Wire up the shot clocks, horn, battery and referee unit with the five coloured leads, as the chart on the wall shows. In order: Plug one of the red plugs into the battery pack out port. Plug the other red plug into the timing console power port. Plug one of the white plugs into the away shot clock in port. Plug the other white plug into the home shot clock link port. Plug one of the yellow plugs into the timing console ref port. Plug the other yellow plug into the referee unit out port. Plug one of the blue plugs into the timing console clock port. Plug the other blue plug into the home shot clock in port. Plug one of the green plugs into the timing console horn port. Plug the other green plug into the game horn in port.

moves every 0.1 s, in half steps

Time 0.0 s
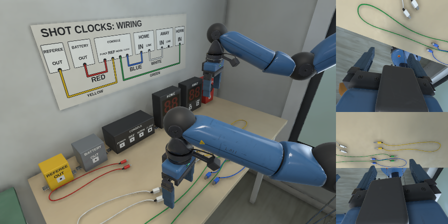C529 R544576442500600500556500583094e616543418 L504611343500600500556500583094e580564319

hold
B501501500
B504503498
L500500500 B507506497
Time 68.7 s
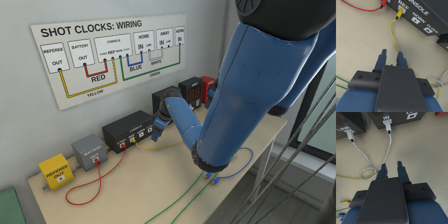C529 R556628505473593526571500571031e601578415 L484628430465593513533500594031e525577345

L600500491498436501500
L602506490498436501500
L601512488500436500500
L603520486499438498500
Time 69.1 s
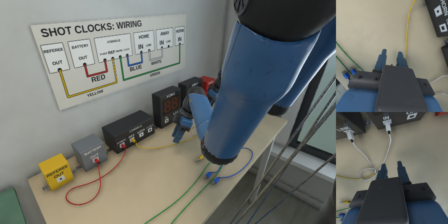C529 R555628505473593526571500571031e601578416 L506630428462592494485500599031e531575350

L603524487499438498500
L601530488500438500500
L597532489500440500500
L590530492499446498500
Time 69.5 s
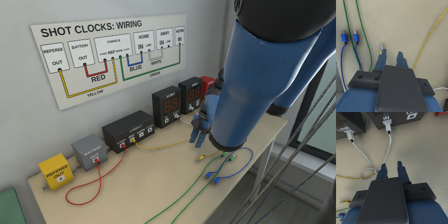C529 R555628505473593526571500571031e601578416 L528636425469592478442500581031e538571358

L568520495501460497500
L542512495501474497500
L522506495499486498500
hold
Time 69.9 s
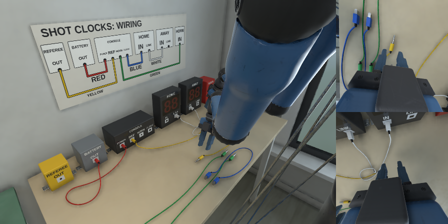C529 R556628505473593526571500571031e601578416 L537639424474593473429500570031e541569362

hold
L500500500
L500502500
L497512497500502500500
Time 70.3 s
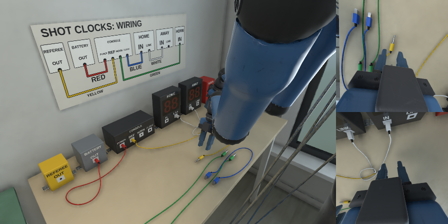C529 R556628505473593526571500571031e601578415 L537639424474593473429500570031e541569362

L494524494500504500500
L490538489502506499500
L487548487503506501500
L491544490501504502500
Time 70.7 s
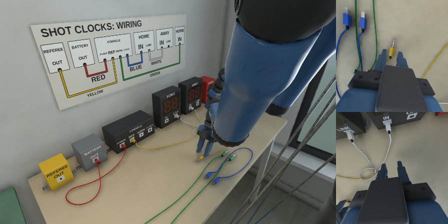C529 R555628505473593526571500571031e601578416 L534648422472593474432500573031e540570361

L497532497500502500500
L500516500
L500504500
L500500500
L500500500500500500469
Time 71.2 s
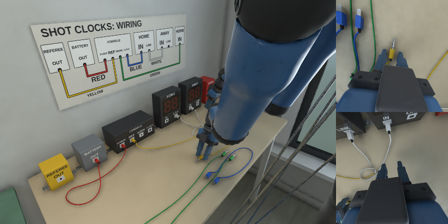C529 R556628505473593526571500571031e601578416 L534652422472593475432500573031e540569362

hold
hold
hold
hold
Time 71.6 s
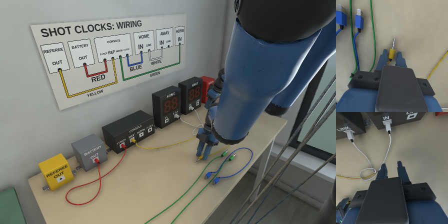C529 R555628505473593526571500571031e601578415 L534652422472593475432500573019e540569363

hold
hold
hold
L503490501
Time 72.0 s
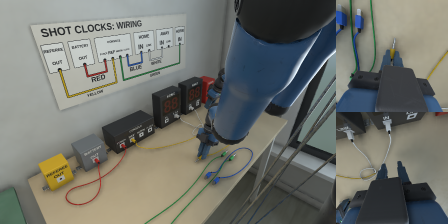C529 R555628505473593526571500571031e601578415 L534651422472593474432500573012e540569363

L503478503
L506462506
L511448509
L514444510500500500500
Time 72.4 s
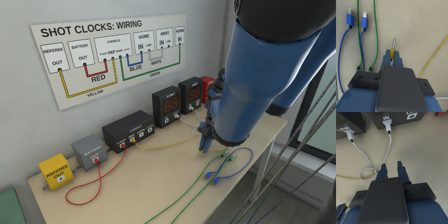C529 R555628505473593526571500571031e601578416 L536642424472593475432500573012e540570361

L512446511
L509458508
L506474504
L503488501
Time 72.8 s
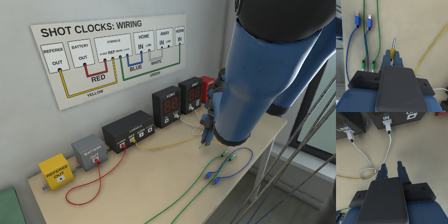C529 R556628505473593526571500571031e601578416 L538634425472593475432500573012e541569361

hold
hold
B500501500
B500509500
B501521500
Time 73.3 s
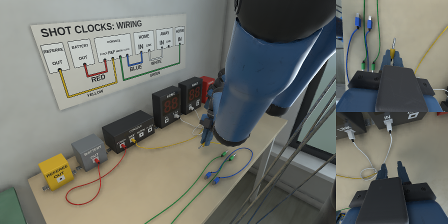C529 R554629504473593526571501571031e600578414 L537634424472593474432500573012e540569360

B501529500
R491494492 B500527501
B500515501
hold
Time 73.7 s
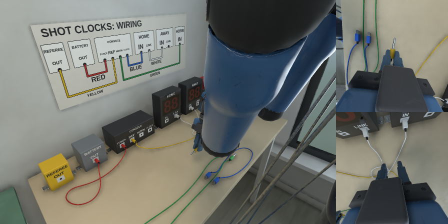C529 R545627495474593527571499571031e592578407 L527634415473593476432500573012e532569353

hold
hold
hold
hold
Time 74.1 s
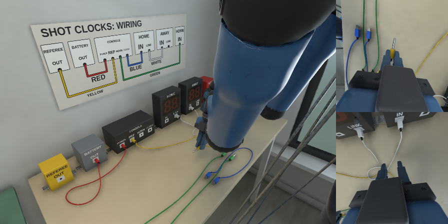C529 R548629498473593526571501571031e593578408 L531634418472592474432500573012e533569354

hold
hold
hold
hold
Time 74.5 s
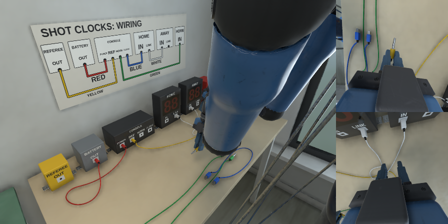C529 R546628497473593526571500571031e592578407 L529634417473593475432500573012e533569353

B500500500
hold
hold
hold
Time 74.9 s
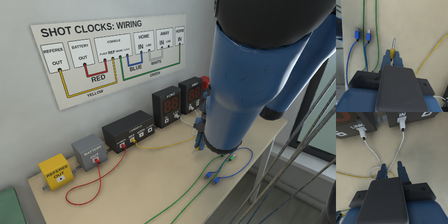C529 R547628497473593526571500571031e592578408 L529634417472593475432500573012e533569353

hold
hold
hold
L486498496500506500500
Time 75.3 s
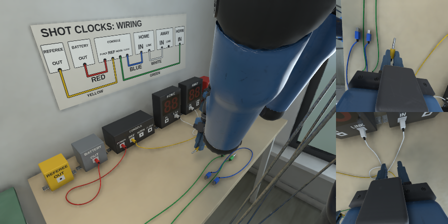C529 R547628497473593526571500571031e592578407 L529634417472593475432500574012e533569353

L465494490500514500500
L437490481500524500500
L412486476500534500500
L394486471500542500500
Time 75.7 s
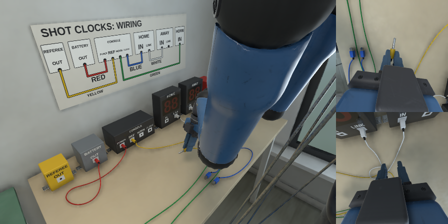C529 R547628497473593526571500571031e592578407 L513632413468593482450500587012e528574345

L385484470501546502500
L385486470499548503500
L383488471499550503500
L383492471501548502500
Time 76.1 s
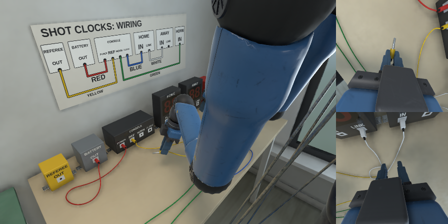C529 R547628497473593526571500571031e592578407 L487629406464593495485500599012e522579332

L383496471501548502500
L383502471498548501500
L383508471500548500500
L386512472501548502500
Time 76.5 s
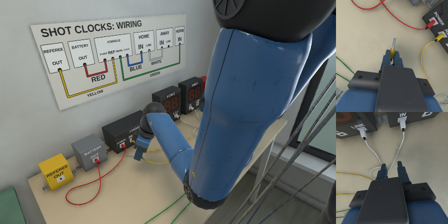C529 R547628497473593526571500571031e592578407 L461630399464593508522500598012e518580323

L386516472501548502500
L386520472501548502500
L388522471501548502500
L396520473501544502500
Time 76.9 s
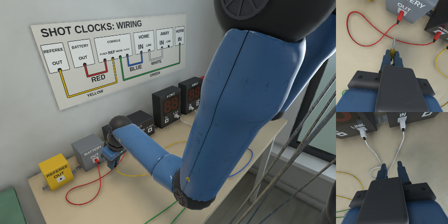C529 R547628497473593526571500571031e592578407 L436634392469593520556500583012e512579323

L408518477500538500500
L434514484500528500500
L459506490500518500500
L482502495
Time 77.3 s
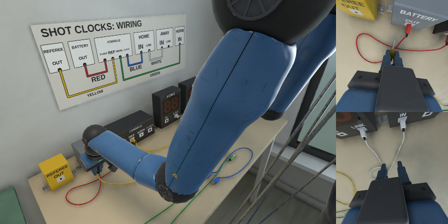C529 R546628497473593526571500571031e592578407 L423637389473593526570500571012e503577325

hold
hold
hold
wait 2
L503500501
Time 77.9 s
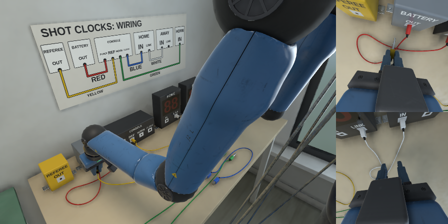C529 R547628497473593526571500571031e592578407 L423637389473593526570500571012e502577326

hold
hold
hold
L491502490
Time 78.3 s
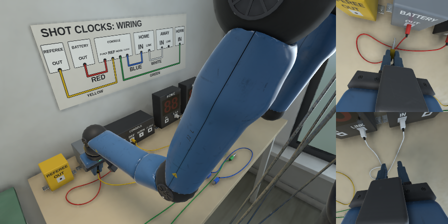C529 R547628497473593526571500571031e592578407 L423637389473593526570500571012e502577326

L477506482
L458508469
L444510457
L436512451501502502500
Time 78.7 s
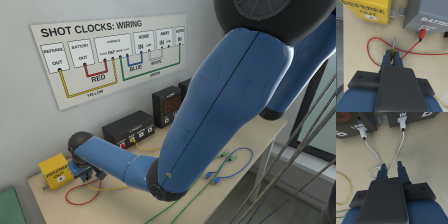C529 R547628497473593526571500571031e592578407 L414639382474593526570500571012e498576325

L436514451
L438512459
L445512472500500500500
L456510493
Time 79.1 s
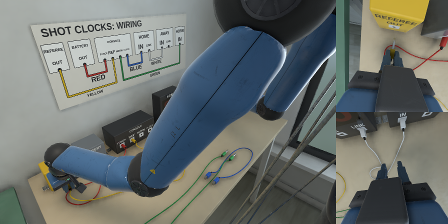C529 R547628497473593526571500571031e592578407 L399643373474593527571500570012e488572325

L468508512
L479504519
L485500518
L487498517
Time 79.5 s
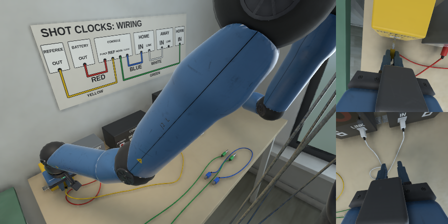C529 R547628497473593526571500571031e592578407 L395644377473593527571500570012e481567329

L484498516
L484498516
L484498516
L482498516
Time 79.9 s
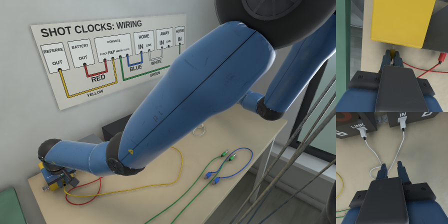C529 R547628497473593526571500571031e592578407 L392643380474593526571500570013e476563332

L482498516
L480494521
L473490526
L478490522
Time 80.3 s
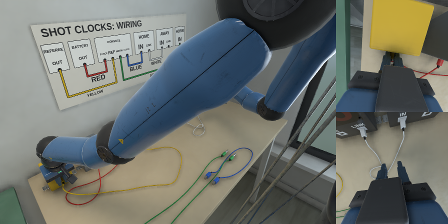C529 R547628497473593526571500571031e592578407 L390643382475594525571500571013e471558335

hold
L492494507
L496498501
hold
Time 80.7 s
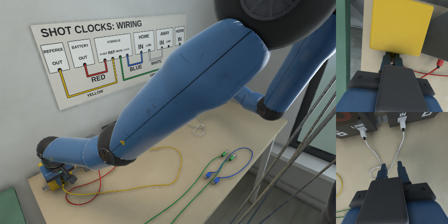C529 R547628497473593526571500571031e592578407 L390643382474593526571500571013e471559335

L497498503
hold
hold
L500500500500500500500
hold
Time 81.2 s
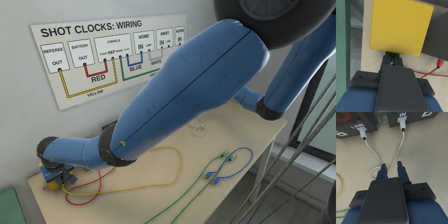C529 R547628497473593526571500571031e592578407 L390643382474593526571500571013e472559335

hold
hold
L500500500500500500518
hold
hold
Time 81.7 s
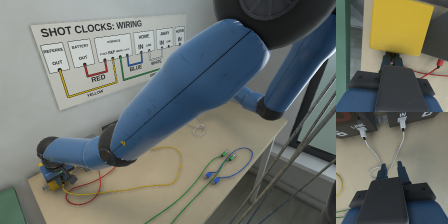C529 R547628497473593526571500571031e592578407 L390643382474593526571500571013e472559334

hold
hold
hold
L501494497
